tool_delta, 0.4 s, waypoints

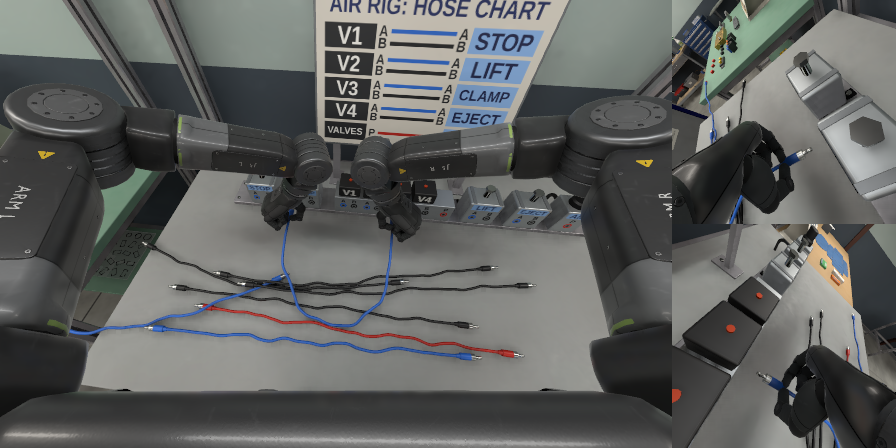R 136 516 340, -17 98 -1, 96 17 -21, 0, tips 17 38 106, 19 54 108, 7 45 62, -10 44 55, -22 42 51. L -115 517 370, 17 98 -3, 98 -17 -2, 0, tips 18 -38 106, 19 -54 108, 7 -45 62, -10 -42 56, -22 -42 51. Base. Head 0 54. Camera 1425, 0 82 58, 100 0 0

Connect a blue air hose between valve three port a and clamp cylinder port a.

R508498512500497499501t503519487i504482487m500500500r500500500l500500500 L508504513500500500501t503477484i505522484m500501501r500500500l501501501 B500500500 E499500
